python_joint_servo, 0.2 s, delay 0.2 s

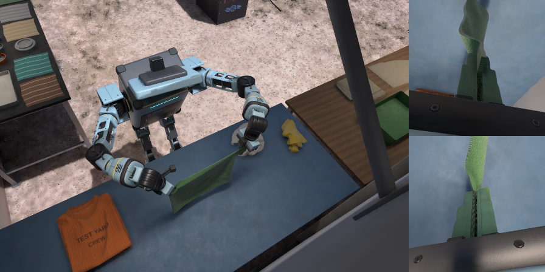R joints 120 34 -74 67 107 -94 107, 605 -192 1144, 4 43 -90, 93 31 19, 3. L joints 131 31 -93 65 114 -94 -53, 602 199 1145, 1 -26 -97, 100 1 0, 3. Torso joints 442. Base. Camera 1070 -384 2323, -45 33 -83, 52 85 6
right.servo_j([2.092, 0.596, -1.290, 1.174, 1.876, -1.640, 1.873])
right.gripper.move(0.003)
left.servo_j([2.293, 0.540, -1.630, 1.128, 1.991, -1.635, -0.925])
left.gripper.move(0.003)
torso.move(0.442)
base.move(0.000, 0.000, 0.000)

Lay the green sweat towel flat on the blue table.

right.servo_j([2.070, 0.561, -1.297, 1.094, 1.859, -1.631, 1.830])
right.gripper.move(0.000)
left.servo_j([2.259, 0.508, -1.631, 1.056, 1.973, -1.624, -0.969])
left.gripper.move(0.000)
